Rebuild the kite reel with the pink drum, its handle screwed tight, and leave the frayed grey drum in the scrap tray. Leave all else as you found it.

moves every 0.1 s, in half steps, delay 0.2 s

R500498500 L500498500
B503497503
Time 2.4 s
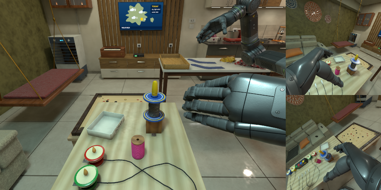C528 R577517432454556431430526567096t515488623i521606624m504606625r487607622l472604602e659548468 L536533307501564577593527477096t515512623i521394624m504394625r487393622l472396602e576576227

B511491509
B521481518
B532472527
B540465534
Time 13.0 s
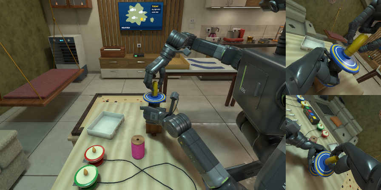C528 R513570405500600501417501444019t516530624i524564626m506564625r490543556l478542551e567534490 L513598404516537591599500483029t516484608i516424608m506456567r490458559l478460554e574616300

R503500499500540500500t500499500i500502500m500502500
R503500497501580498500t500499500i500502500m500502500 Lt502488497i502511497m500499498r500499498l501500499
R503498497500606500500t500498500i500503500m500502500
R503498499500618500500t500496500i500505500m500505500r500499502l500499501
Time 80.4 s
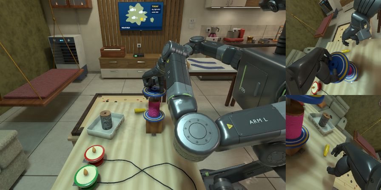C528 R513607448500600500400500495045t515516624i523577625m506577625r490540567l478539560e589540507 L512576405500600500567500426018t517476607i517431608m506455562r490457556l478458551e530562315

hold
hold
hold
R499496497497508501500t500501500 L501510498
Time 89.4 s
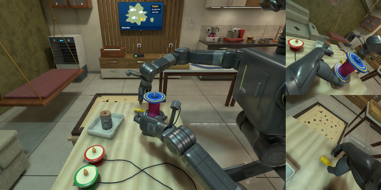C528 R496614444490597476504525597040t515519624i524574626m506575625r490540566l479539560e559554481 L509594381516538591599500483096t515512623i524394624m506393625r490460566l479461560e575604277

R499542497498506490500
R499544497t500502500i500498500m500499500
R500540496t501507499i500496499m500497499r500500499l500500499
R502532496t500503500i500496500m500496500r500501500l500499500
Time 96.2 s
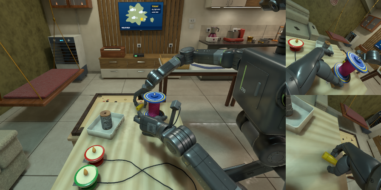C528 R496628455507599490412511547039t515519625i523574626m506574625r490541565l479539560e574556497 L509594381516538591599500483096t515512623i524394624m506393625r490460566l479461560e575604277

R506500505473502525500
R507502503473502525500
R507502503475502522500
R505502502481502518500
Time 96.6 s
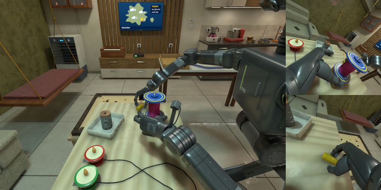C528 R496628456489595471412504547039t515519625i523574626m506574625r490541566l479539560e586560504 L509594381516538591599500483096t515512623i524394624m506393625r490460566l479461560e575604277

R504500502486500511500m500501500
R503500499493500506500
hold
hold
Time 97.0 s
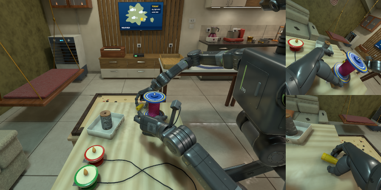C528 R496628456479589460412500547039t515519625i523574626m506574625r490541566l479539560e591562507 L509594381516538591599500483096t515512623i524394624m506393625r490460566l479461560e575604277

R498500499500502500500t500502500i500498500m500500501
R495500498500504500500t500507500i500492500m500494501
Rt500512500i500487500m500489501
Rt500512500i500488500m500488500
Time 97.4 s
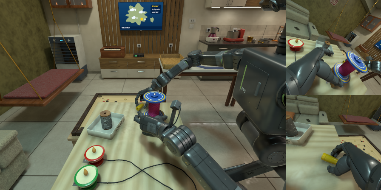C528 R496628456477589460413500549035t515522625i523571626m506572625r490541566l479539560e590563506 L509594381516538591599500483096t515512623i524394624m506393625r490460566l479461560e575604277

Rt500505500m500494500
R503500499t500502499i500496499m500499499
R503494499t501509497i499494498m499497498r500500499l500500499
R503486499t501515495i499492497m499494497r500500497l500500497
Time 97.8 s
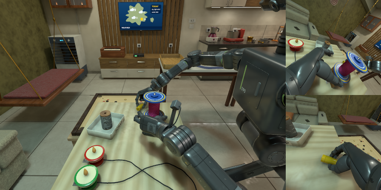C528 R495628456477589460413500549022t515526625i524564627m507564626r490541566l479539560e590563506 L509594381516538591599500483096t515512623i524394624m506393625r490460566l479461560e575604277

R501470498t502519495i498490497m499493498l501500497
R500458500m500493498r500500497
R500446500504498500500t502515496i499491497m500494498r500500497l501501497
R501438498508496501500t502512497i499492497m500495498e501464507
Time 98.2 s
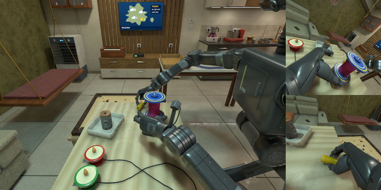C528 R495624456477589460413500549021t514528624i524564626m506564625r490541563l479539557e590561507 L509594381516538591599500483096t515512623i524394624m506393625r490460566l479461560e575604277

R502432495517490501500r500500497l500500498e493464501
R502432495528486502500r500500497l500500498e491462500
R501432494535484500500i499492498l500500498
R501434494535484500500
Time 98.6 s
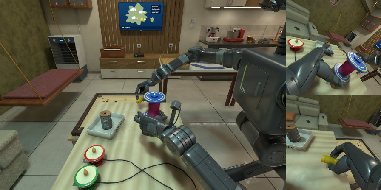C528 R495613456479592467411496545021t514527624i524563626m506564625r490541560l479540554e590556508 L509594381516538591599500483096t515512623i524394624m506393625r490460566l479461560e575604277

R501432494537482501500r499501498l500501499
R502434495537482501500
R502432495537482501500
R501434494535484500500t502513497i498492498r500501499l500501499
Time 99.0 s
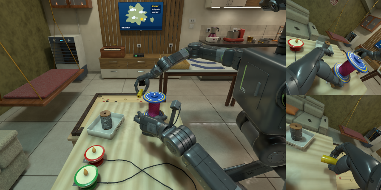C528 R495599456480598491406484530021t515527624i524563626m506564625r490541557l479541552e587548506 L509594381516538591599500483096t515512623i524394624m506393625r490460566l479461560e575604277

R501434494537484501500
R502436495537484501500
R503434493536482503500
R505438489536482503500
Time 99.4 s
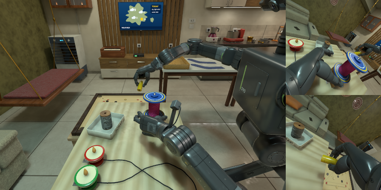C528 R495586456480597513404478515021t515527625i524564626m506564625r490542556l478541551e583541504 L509594381516538591599500483096t515512623i524394624m506393625r490460566l479461560e575604277

R507444485535482500500
R508448482537482501500
R508454477537484501500
R510458472537484501500e481460478
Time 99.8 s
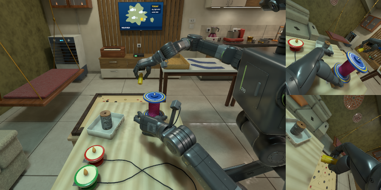C528 R496576454477592530403476499021t515527625i524564626m506564625r490542556l478541551e581536502 L509594381516538591599500483096t515512623i524394624m506393625r490460566l479461560e575604277

R513462466532484501500e479460473
R516464459532484501500e477466472
R520470450530486501500
R524476441530486501500
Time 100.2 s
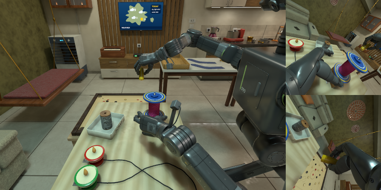C528 R498568449471582549404477483021t515527625i524564626m506564625r490542556l478541551e578529498 L509594381516538591599500483096t515512623i524394624m506393625r490460566l479461560e575604277

R528484434530486501500
R528490427530486501500
R530494424528486502500
R530498424528486502500
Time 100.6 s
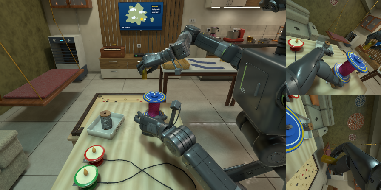C528 R502563436464569563407482467021t515527625i524564626m506564625r490542556l478541551e569522487 L509594381516538591599500483096t515512623i524394624m506393625r490460566l479461560e575604277

R531498422530486501500
R531498422530486501500
R533498423530484501500e470456405
R532500424528486502500e483436400
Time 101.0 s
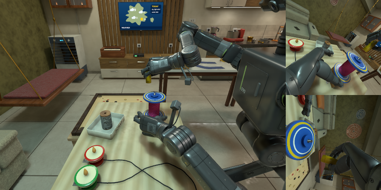C528 R508563421457555572411489455021t515527625i524564626m506564625r490542556l478541551e560517472 L509594381516538591599500483096t515512623i524394624m506393625r490460566l479461560e575604277

R529500430528486502500e492436396
R527504440524488500500e492462411
R518512460515492500500
R510520483506496501500
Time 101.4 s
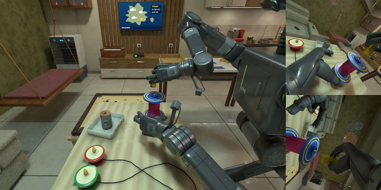C528 R512563408450541576416497447021t515527625i524564626m506564625r490542556l478541551e558508457 L509594381516537591599500483096t515512623i524394624m506393625r490460566l479461560e575604277

R503518497
hold
hold
hold
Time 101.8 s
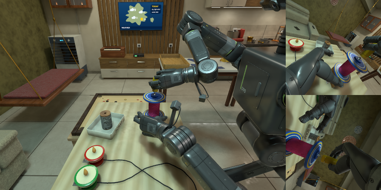C528 R514566404448537577417500444021t515527625i524564626m506564625r490542556l478541551e556507449 L509594381516537591599500483096t515512623i524394624m506393625r490460566l479461560e575604277

hold
R502498501497500501500
R502500501494500504500
R502500501491500505500
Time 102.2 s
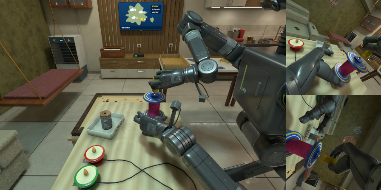C528 R514566404448537577417500444021t515527625i524564626m506564625r490542556l478541551e556507449 L509594381516537591599500483096t515512623i524394624m506393625r490460566l479461560e575603277

R502500501492500503500
hold
Rm500496499r500501500
hold
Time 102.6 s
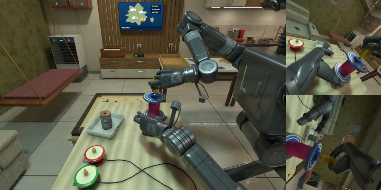C528 R514566404447540575417495444021t515527625i524564626m506564625r490542556l478541551e556508450 L509594381516537591599500483096t515512623i524394624m506393625r490460566l479461560e575603277

R501498503
hold
hold
hold
R503498503
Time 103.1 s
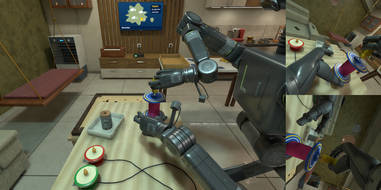C528 R514566404447540575417495444021t515528625i524564626m506564626r490543556l478541551e556508450 L509594381516537591599500483096t515512623i524394624m506393625r490460566l479461560e575603277

hold
R503498503
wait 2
R503500503497500501500
R503502503494500504500
R504504506494496504500
R504504506497490501500
R505504504498482499500
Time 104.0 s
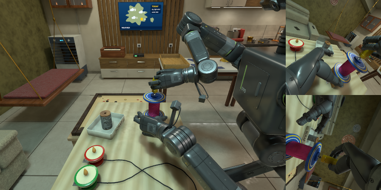C528 R514566404447541574417493444021t515528625i524564626m506564626r490543556l478541551e556508451 L509594381516537591599500483096t515512623i524394624m506393625r490460566l479461560e575603277

R505504504500480500500
R505504502500480500500
R505506504500480500500
R505506504499480502500
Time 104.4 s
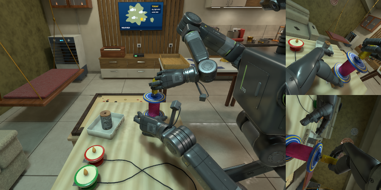C528 R514568404439542567424492435021t515528625i524564626m506564626r490543556l478541551e557508456 L509594381516537591599500483096t515512623i524394624m506393625r490460566l479461560e575603277

R505506504499480502500
R505504504500484500500
Ri499490497
Rt502515496m500494498
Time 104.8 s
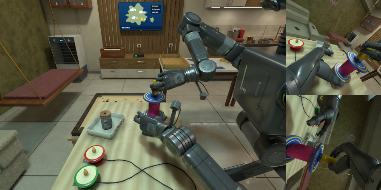C528 R514569404431541559432492427021t515528625i524564626m506564626r490543556l478541551e559508461 L509594381516537591599500483096t515512623i524394624m506393625r490460566l479461560e575603277

Rt502516495i498488496
Rt503517495m500493497
R501498503500500500500
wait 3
Rt502514496i499490497m499495498 Lt500494502i500502501m500502500
R502500501t501506499i500496499m500498499 Lt500489501i500507501m500507500
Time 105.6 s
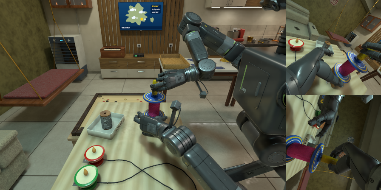C528 R514569404429541557435492424020t515528624i523564626m507564625r490543556l478541551e560508463 L509594381516537591599500483096t515512623i524394624m506393625r490460566l479461560e575603277

R504502502t500499500i500501500m500501500 Lt500486501i500511501m500512500
Rt500499500 Li500512500m500512500
Rt500498500i499502500m500502500 Lt500497500i500504500m500505500
R501500503t500498500i500502500m500502500 Lt500499500i500504500m500505500
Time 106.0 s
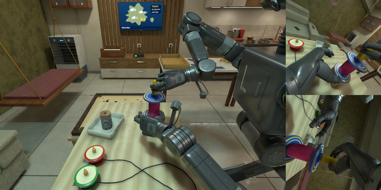C528 R514569404429541557435492424024t515526624i524566626m507565626r490543556l478541551e559508462 L509594381516537591599500483078t515498625i523406626m506405625r490460566l479461560e575603277

Rt501496500i500505500m500505500 Lt500494500i500501500m500502500
Rt501491500i500510499m500509500r500498504l501498503 Lt500499500i501500500m500501500
Rt500493500m500509500r500499504l500498505 Lt500497500i500501500m500502500
Rr500498507l500499504 Lt500502500m500501500
Rl500500502
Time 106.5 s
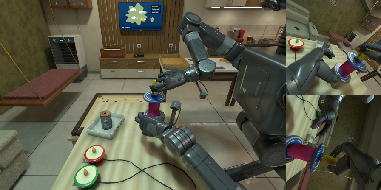C528 R514570405429541557435492424034t515522624i523571626m507571626r490542557l478541552e559509463 L509594381516537591599500483071t515494625i524409626m506408625r490460566l479461560e575603277

Rr500499505l501500502
Rr500500502
Rr500500502l500500502
R502498501498500499500t500501500i500499500m500499500l500500503
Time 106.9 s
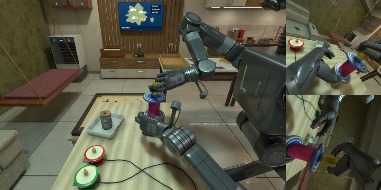C528 R514570405429541557435492424044t515517624i523577625m507577626r490540565l479540557e559509463 L509594381516537591599500483071t515496625i523410626m506409625r490460566l479461560e575603277

R502496501494500493500l500500502
R501496503489500486500
R500494504481500478500
R499494506477500472500
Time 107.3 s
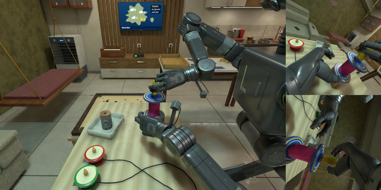C528 R514570404431546555435493425043t515518624i523576625m507576626r490540566l479539559e560508465 L509594381516537591599500483071t515496625i523410626m506409625r490460566l479461560e575603277

R498492505475500469500
R498492505473502468500
R498492505473502468500
R498494505473500468500
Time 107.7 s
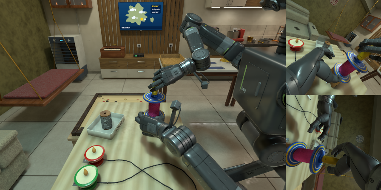C528 R514570405441565547433493426042t515518624i523576625m507576626r490540566l479539559e564509472 L509594381516537591599500483071t515496625i523410626m506409625r490460566l479461560e575603277

R498496505473500468500
R497496507473502468500 L501498503i500501500m500501500
R497496507475502469500 L504500520t500496500m500502500
R496496505474502471500 L509502539t499500500m500501500
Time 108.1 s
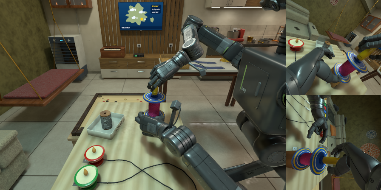C528 R514570405458584534431495427042t515518624i523576625m507576626r490540566l479539559e569511481 L509594381516537591599500483071t515496625i523410626m506409625r490460566l479461560e575603277

R496496505475500469500 L513504559t500495500i500502500m500503500r500500499l500500499
R497496507475500469500 L512506565t500501500i501500500m501500500r499500500l501500500
R497496507473500468500 L513506567
R497500507475502469500 L512506565i500499500m500499500
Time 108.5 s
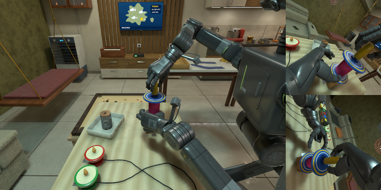C528 R513570405480597517430498429042t515518624i523576625m507576626r490540566l479539559e571516487 L511595391516537591599500483066t515493625i524412626m506412625r490460566l479461559e573608286

R497498503478502475500 L512506560
R499498502484500482500 L509504552r501500500
R500496500490500489500 L508502532
L505500513
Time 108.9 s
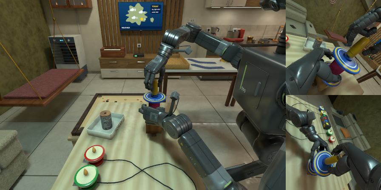C528 R513570406497600502429499429042t515518624i523576625m507576626r490540566l479539559e572521490 L512597403516538591599500483069t515495625i524411626m506411625r490460566l479461560e571613297

R503498499
Rt500502500i500499500m500497500 L503498499i500501500m500502500
Rt500507500i500493500m500492500 Lt500494500i500506500m500507500
Rt500512500i500489500m500487500 Lt500489500i500511500m500512500
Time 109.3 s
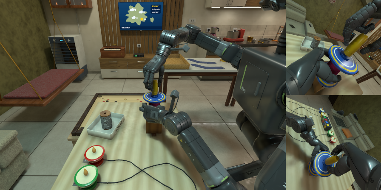C528 R513570406500600500429500430042t515518624i523576625m507575626r490540566l479539559e571522490 L513597404516538591599500483069t515495625i524411626m506411625r491460566l479461560e571614298

Rt500512500i500488500m500487500 Li500511500m500512500
Rt500510500i500490500m500494499 Lt500490500i500511500m500510500
Rt500501500i500499500 Lt500501500i500501500m500501500
Rt501509497i499497498m499494497r500500498l500500499 Lt500492499i500503499m500503498r500500498l500500499
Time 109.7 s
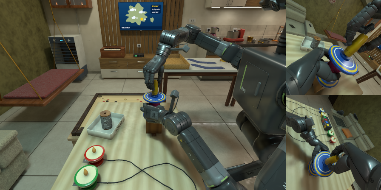C528 R513570406500600500429500430021t515528625i524565626m507564626r490540566l479539559e571522490 L513597404516538591599500483051t515488625i524422626m506422626r491460566l479461560e571614299

Rt502516494i499494497m499491496r500500497l500500497 Lt501483498i499506499m500507498r500500497l500500497
Rt502517494i499492497l501500497 Lt501479497i499509499m500509498
Rt502517495i499491498m500490497r500500497 Lm500510498r499500497l501500497
Rt501517495r500500497l501501498 Lt501479496i499511498m500512497r499500497
Rt501518495i498490498l500500498 Ll501500498
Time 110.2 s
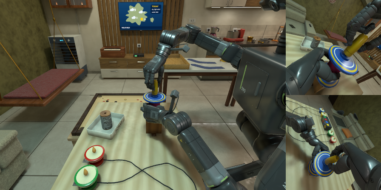C528 R513570406500600500429500430019t515530624i524565625m506563625r490540563l479540557e571522490 L513597405516538591599500483049t515486625i524422626m506422625r491460563l479461557e571614298

Rt501518494r500500497l500500498 Lr500500497l500500498
Rt501519494m499490496l500500498
Ri499490497r500501497l500501498 Lt502479497r500499497l500500498
Rt502520494l500501498
Lr500499498l500499498
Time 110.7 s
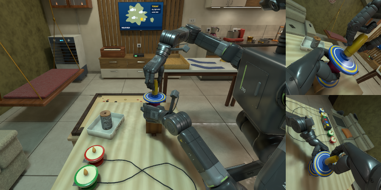C528 R513570406500600500429499430019t515529624i524564626m506562626r490541558l479541553e571522490 L513597404516538591599500483049t515486624i524422625m506422625r490459559l479461553e571614298

Rr499501498l500501499
R503500497
L502498496i499510499r500499499l500499499
Rr500502499l500500499
hold
Lr499499499
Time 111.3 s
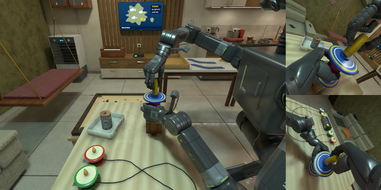C528 R513570406500600500429499430019t515529624i524564626m506562626r490543556l478542551e571522490 L513597404516538591599500483049t515487624i524422625m507423625r490458556l478459551e571614298

hold
R503500497500514500500
R503500497501546498500e502466486
R503500497501576498500 L503500499
R503502499502596501500
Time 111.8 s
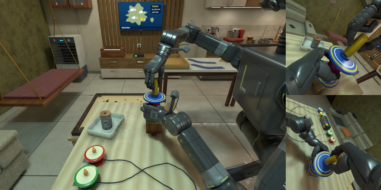C528 R513570406500600499425499434019t514529624i524564625m506562626r490543556l478542551e571521490 L513597404516538591599500483049t515487624i524423625m507423625r489457556l478459551e572614298

R503502499502606501500 L501502498
R501500498500614500500 L501504498
R501500498500620500500
R501500498502624501500
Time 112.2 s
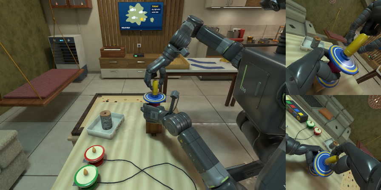C528 R513570406500600500400500492019t514529624i524564625m506562626r490543556l478542551e570511482 L513597404516537591599500483049t516487624i524422625m507423625r489457556l478459551e572614298

R501500498502624501500
R500500500502624501500
R500500500500626500500i497490497
R500502500500624500500e473506404 L502502501
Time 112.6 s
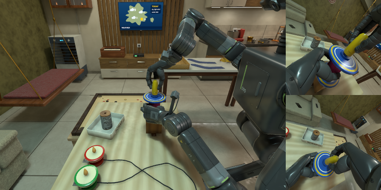C528 R514570405500600499427500568019t514529624i524564625m506562625r490543556l478542551e562504463 L513597404516537592599500483049t516486624i524422626m507422625r489457556l478459551e572614298

R499502502500624500500e484498405
R500500500500624500500
R499500502500626500500
R499500502500600500500t502510497i499495498m501496498
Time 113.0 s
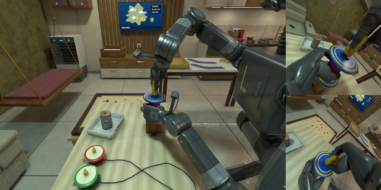C528 R514570405500600500500500600019t514529624i523564625m505562625r490543556l478542551e557504444 L513597404515537592599500483049t516486624i524422626m507422625r489457556l478459551e572614298

R498500504500554500500t500499500i500499500m500499500
R501500503500492500500i500501500m500501500
R501500503500434500500t501499500i500502500m500501500
R501500503500396500500t501499500i500503500m500502500e525458531
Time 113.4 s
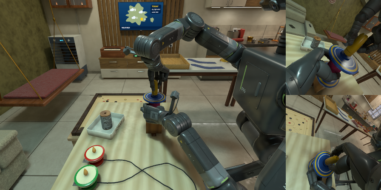C528 R513570405500600500549500587022t513527624i523565625m505563626r490543556l478542551e554509437 L513597404516537592599500483049t516486624i524422626m507422625r489457556l478459551e572614298

R501498503500380500500t500498500i500503500m500502500
R503496503500380500500t500495500i500504500m500507499r500498504l500499503 Lt499479496m499511498l500499500
R504496502500380500500r500499504
R502496501500378500500t501498500m501504500r500498507l501498506e534484590
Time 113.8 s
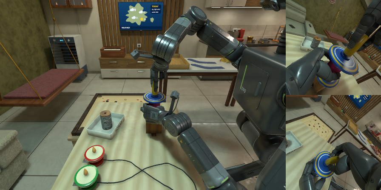C528 R513570405500600500485500599027t514525625i523568625m505566626r490543556l478542551e557503442 L513597404516537592599500483049t516486624i524422626m507422625r489457556l478459551e572614298

R502498501498378499500r500500504l501499503 L502502501
R502498501498378499500t501501500r500500503
R504498502500378500500t500501500r500500502l500500502e536530615
R504498502499382502500r500500502
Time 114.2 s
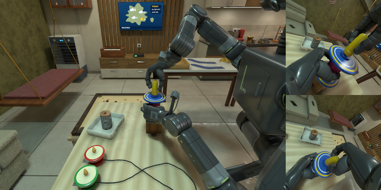C528 R513570405500600500417500556034t515522625i523570625m506571625r490541562l478540556e563500459 L513597404515537592599500483049t516486624i524422626m507422625r489457556l478458551e572614298

R502498501500386500500r500500502
R499500502498392499500t500505500i501496500m500495500r500499502l501500502e527556580
R499498502498400499500t500511500i501490500m500489500
R499498502498406499500t500503500i500499500m500498500
